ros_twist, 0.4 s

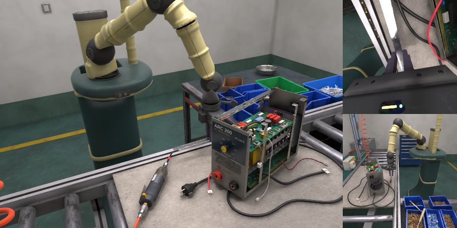R 425 309 122, 0 0 -100, 100 -1 0, 17. Camera 1178 -115 670, -84 30 -46, 37 93 -6

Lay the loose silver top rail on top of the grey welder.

twist: {linear: {x: 0.014, y: 0.010, z: 0.196}, angular: {x: 0.00, y: 0.00, z: 0.00}}
gripper: {position: 0.000}
